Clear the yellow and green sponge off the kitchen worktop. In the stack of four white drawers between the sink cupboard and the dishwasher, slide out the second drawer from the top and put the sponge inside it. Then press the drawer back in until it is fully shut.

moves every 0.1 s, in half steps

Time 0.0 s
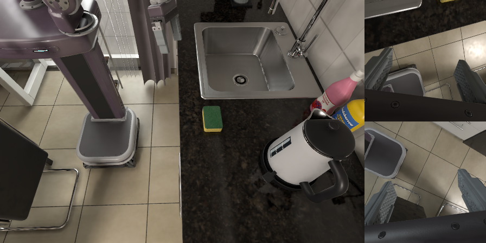C559 R368595333539592505560479423094e328500381 L494612389522593470461480410094e439503407

R498500501 L498498501
R498504501 L498504501
R498516501e500518500 L498516501e500518500
R498532501e498536501 L498532501e497534499
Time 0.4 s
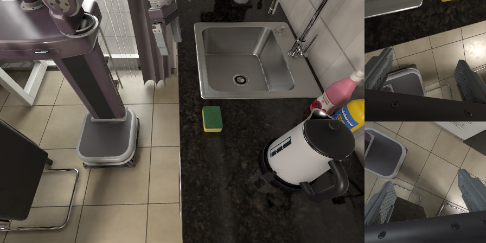C559 R368598333539592505560479423094e328502381 L494615389522593470461480410094e440504407

R497546499e500544500 L497544499e500544500
R497552499e502544495 L497550499e507546501
R496548502e501542497 L498546501e504544500
R496540502e500540500 L498540501e500542500
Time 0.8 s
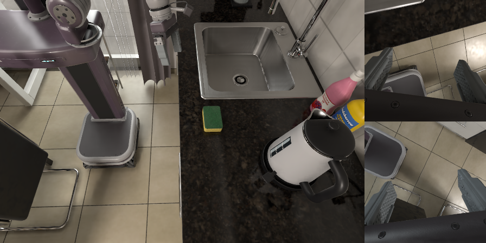C559 R368609333539592505560479423094e328512380 L494625388522593470461480410094e440514407

R498536501e498540501 L498536501e497538499
R498534501e499540503 L498532501e496538500
R498522501e498534508 L496522500e488532500
hold
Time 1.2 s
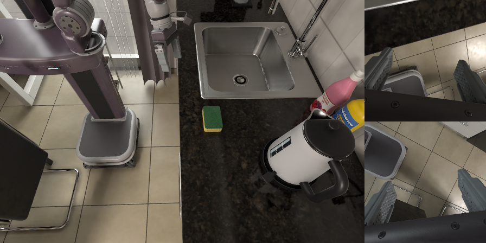C559 R368615333538592505560479423094e328520381 L494632388522593470461480410094e439523407

hold
hold
hold
R497502499 L496502489503506496500
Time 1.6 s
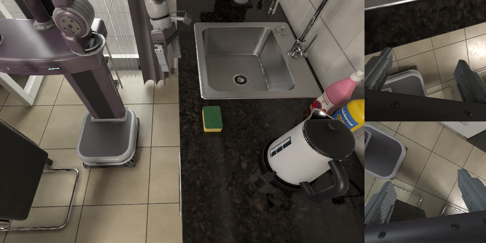C559 R368615333539592505560479423094e328520381 L494631388522593470460481410094e439523407

R495500498 L493502474506512494493
R494500497500502500500 L486504458509520491500
R494500497 L482508442511528487495
R492500498500502500500 L480508434513530486500
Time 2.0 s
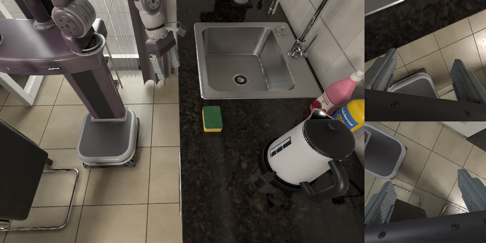C559 R367615332538592505559479422094e328520381 L491633378524593474444491417082e438523403

R491498496500504500500 L480506431512532484495
R488498495 L480506431509532484500
R488500495500504500500 L480508431509532484495
R487500493500504500500 L480508431509532484500
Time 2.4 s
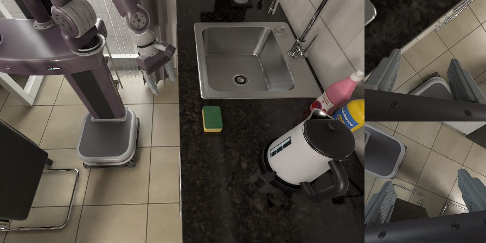C559 R365615331539592504557479420094e327520381 L487636362530592475426506433072e436524396

R485500493500504500500 L481510428507532483494
R485500493500506500500 L482514425506532481500
R485498494500506500500 L481520424507532480493
R483498493500506500500 L482530421507532480500
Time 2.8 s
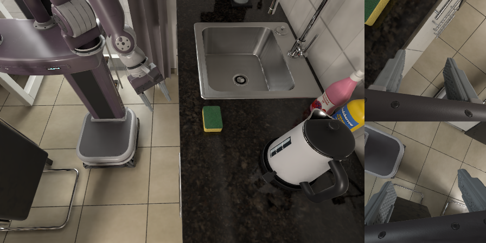C559 R362615329539592502554479418094e326520380 L483640346537589473414521453059e436529388

R483500493500506500500 L485542419507530480492
R485500493500506500500 L488554424509528479500
R485498493500506500500 L491568430511526478493
R483498493500504500500 L495580437511524478500e518574420
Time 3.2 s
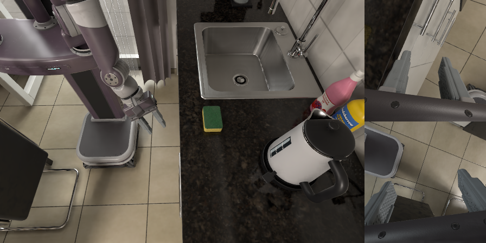C559 R359615327539592501550479416094e325520380 L481654329545585472411538474044e438541374

R484500495500504500500 L499590448511520478492
R485500494500506500500 L503596460510518476500
R486498496500506500500 L505598468508516477495
R485498497500504500500 L506600474507514476500
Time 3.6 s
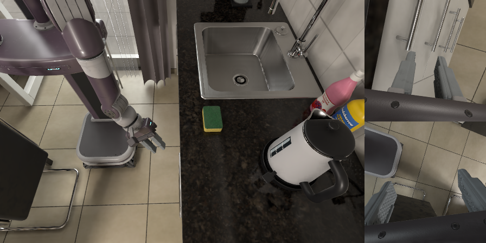C559 R356615325539592499547479414094e324520380 L482676320555579472417554489031e441561357

R487500498500504500500 L508600477504514475500
R489500497500504500500 L510600476502514474500
R490498499 L510600476501512472500
R491498500500502500500 L508598477496512472500
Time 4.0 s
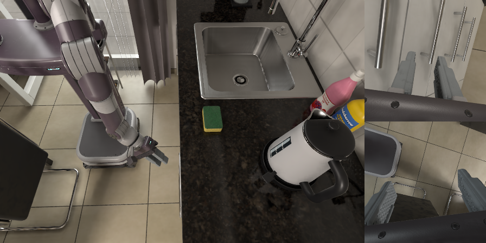C559 R354615324539592498545479413094e323521380 L484698314567567468429570497031e441588347

R493498499 L507588480495512473500
R494498501500502500500 L504564486494508481500
L501542493495506487500
L501518497
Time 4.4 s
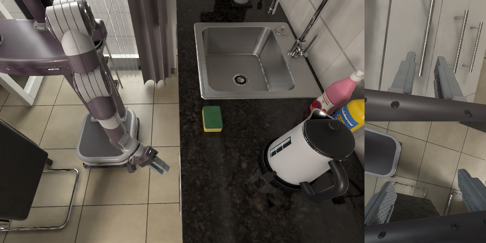C559 R353615324539592498543479412094e323520380 L485711311573556461438579498031e439609346

R498500501
L499500503
L499500503
hold
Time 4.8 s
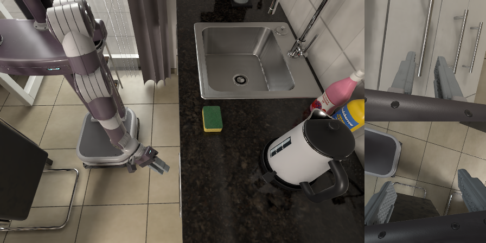C559 R353616324539592498544479412094e323521380 L485711311573556461438579498031e439611346

hold
R497498504
R498496505 L499496503
hold
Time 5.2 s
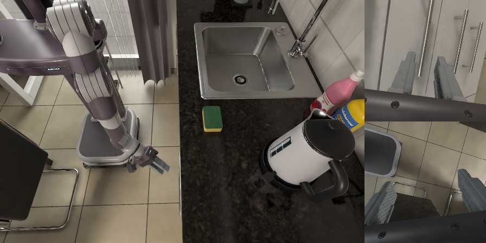C559 R353615324539592498544479412094e323520380 L485711311573556461438579498031e439610346

hold
hold
L510506490
L523516476
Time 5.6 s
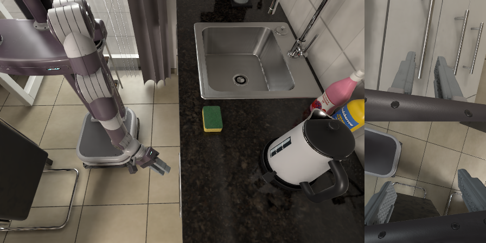C559 R353615324539592498544479412094e323520380 L487712309573556461438579498031e439611346

L540526457
L555536447
L556538453498502501500
L550536466
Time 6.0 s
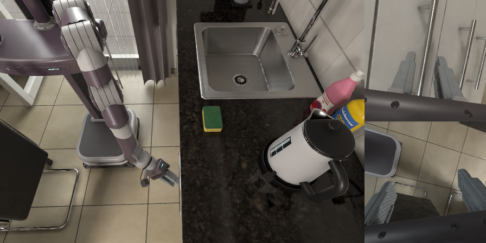C559 R353615324539592498543479412094e323520380 L499720299573556461438579498031e444623346

L538526477
L526516486
R496500502 L516510491
L509506495
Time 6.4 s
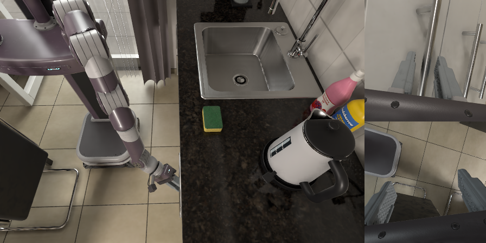C559 R353615324539592498544479412094e323520380 L504725296573556461438579498031e446631348

L504500498
hold
hold
L498496501500500500469
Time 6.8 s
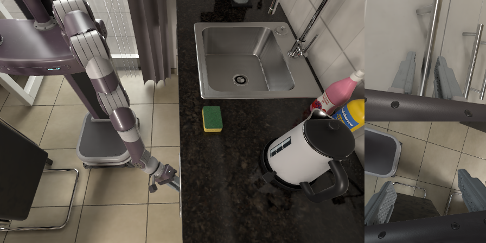C559 R353615324539592498544479412094e323520380 L504725295573556461438579498030e447632349

hold
hold
L501496502
hold
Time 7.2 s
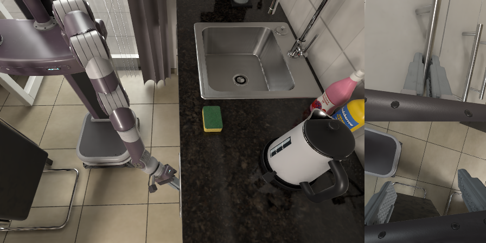C559 R353615324539592498544479412094e323520380 L504725295573556461438579498011e446632349

hold
hold
L494496501
L485496501
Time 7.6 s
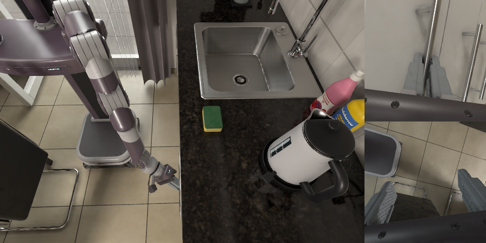C559 R353615324539592498544480412094e323520380 L504725295573556461438579498011e446632349

L466496500
L441496500
L410496499
L392496498
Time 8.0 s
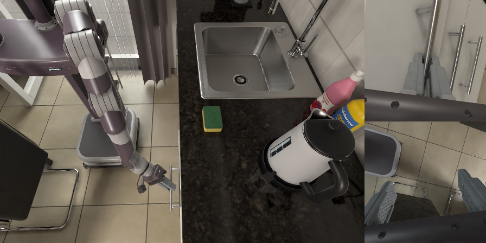C559 R353615324539592498543480412094e323520380 L491725295573556461438579498011e440629346

R494498506 L400496496
L407496496
R505498504 L409496495
L404496496
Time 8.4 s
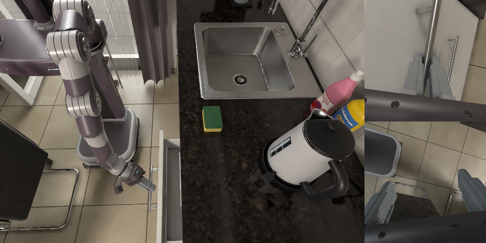C559 R353615324539592498544480412094e323520381 L469725295573556462438579498011e426627341

L401496495
L401496495
L406496495
L410496494
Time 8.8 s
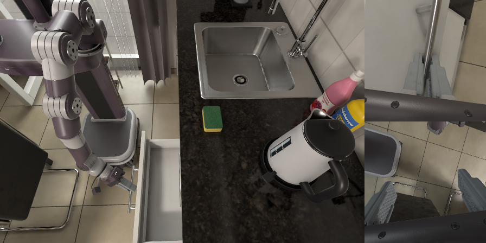C559 R353615324539592498544480412094e323520380 L449725295574557463439579498011e410627340

R499498503 L429496495
L452496496
L474496498497504499520
hold
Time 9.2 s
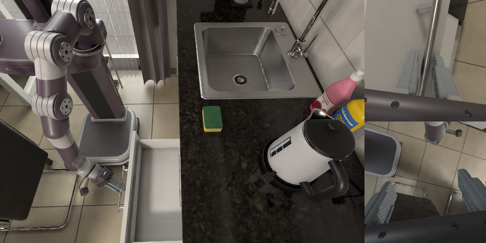C559 R353615324539592498544479412094e323520380 L439724294574556462439579498032e402628340

L497498499498502501500
hold
hold
hold
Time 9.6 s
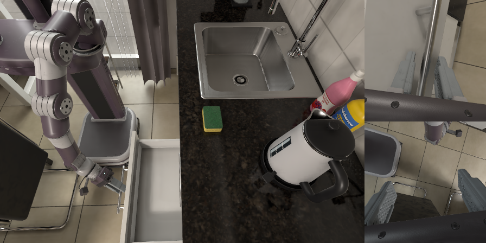C559 R353615324539592498543479412094e323520380 L439725294573556462438579498031e402628341

hold
L489490508
L478478514503500501500
L472458520506500503500
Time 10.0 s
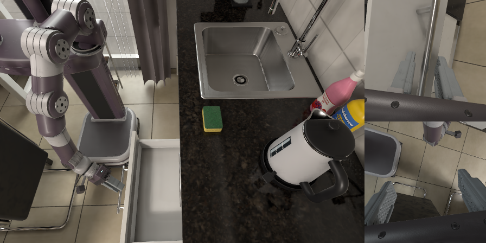C559 R353615324539592498544479412094e323520380 L436721296573557462438578499031e400625340

L476438527512500509500
L495424528519500517500
L517414527524500523503
L530410529522500527500
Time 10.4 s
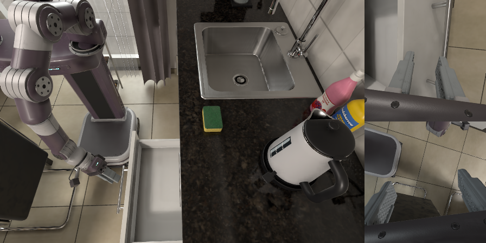C559 R353615324539592498544479412094e323520380 L436705302563572470428568511034e402600337

L536408533517498532507
L542408534513496532500
L547410536508494532508
L551416538504490532500
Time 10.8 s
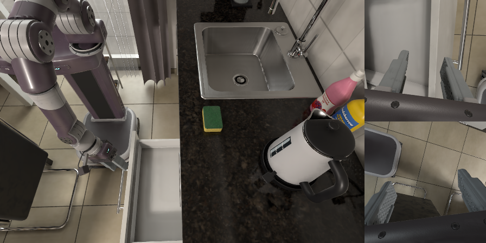C559 R353615324539592498544479412094e323520380 L445685309544587478413548513050e417572342

L555420538498490530507
L560424538496490530500
L565426540493488529507
L569430540489486526500
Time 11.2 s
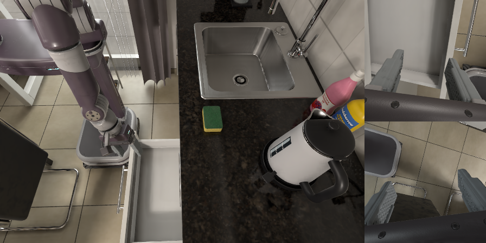C559 R353615324539592498544479412094e323520380 L459669317526594477404528505064e433553354

L572434540486486524507
L575436541482488521500
L576438543480488518507
L578440542479490516500
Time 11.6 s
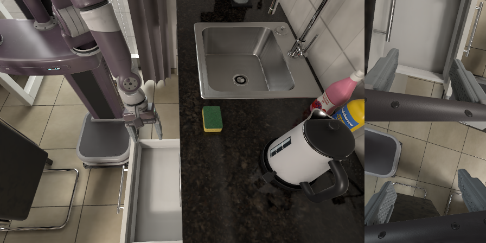C559 R353615324539592498544479412094e323520380 L475656326513593466401511493078e445542370

L579444541478490514507
L583450543478492510500
L586454544477492508507
L586460544476494506500
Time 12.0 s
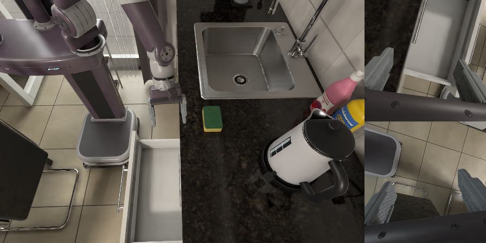C559 R353615324539592498544479412094e323521380 L494645334507587451401500486092e453539383

L588466545474496503500
L591472546475500500500
L592478548476502497500
L589482547474502494500
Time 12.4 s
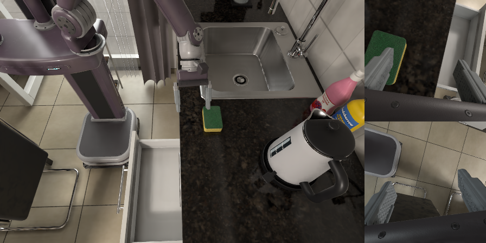C559 R353615324539592498544479412094e323520380 L514640344506576435401497487092e464544393

L582484542477504492500
L560488531482504492500
L537492521488504495500
L515494510
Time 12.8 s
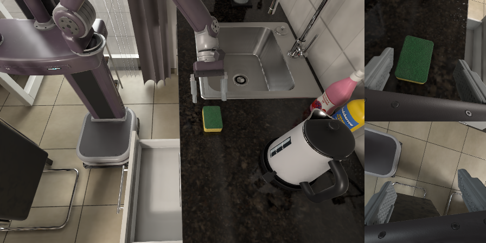C559 R353615325539592498544479412094e323520380 L526638350506567426400499491092e473551400

L503496501499500498500
hold
hold
hold
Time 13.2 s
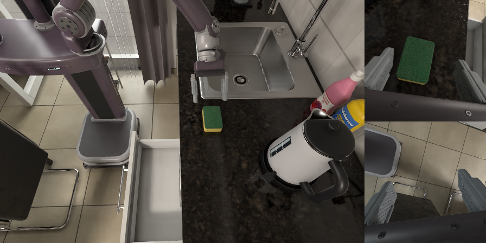C559 R353615325539592498544479412094e323520380 L527638350507567426400500491092e473551400

hold
L496498502
L496498500
hold
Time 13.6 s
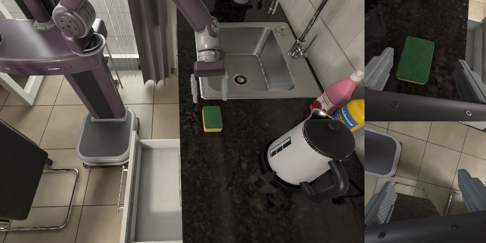C559 R353615325539592498544479412094e323520380 L526638350507567426400500491092e473551400

hold
hold
L503508496497500499500
L509522488
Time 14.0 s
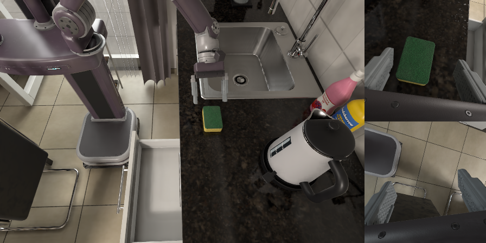C559 R353615325539592498544479412094e323520380 L527640349507566425400500491092e474552400

L514538479495500498500
L513546474492500498500
L511544478495500498500
L507538483
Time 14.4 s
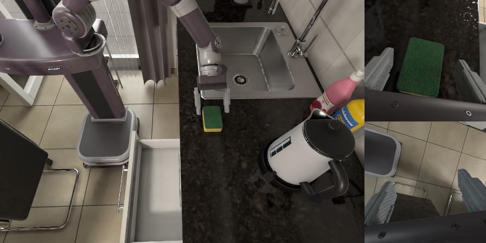C559 R353615324539592498544479412094e323520380 L530650344507564423400500491092e479561398

L503534485
L500532487
L499524489
L499514494
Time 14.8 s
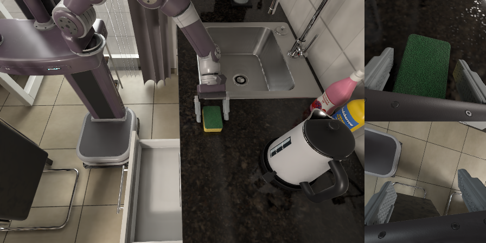C559 R353615324539592498544479412094e323520380 L530656341507563423400500491092e482567396

hold
hold
hold
L498498501500500500460
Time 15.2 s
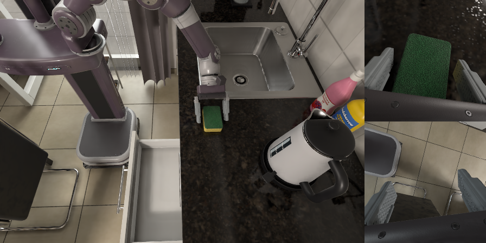C559 R353615325539592498544479412094e323520380 L530657341507563423400500491092e482568395

L498498501500500500460
L498498501500500500460
L498498501500500500486
hold
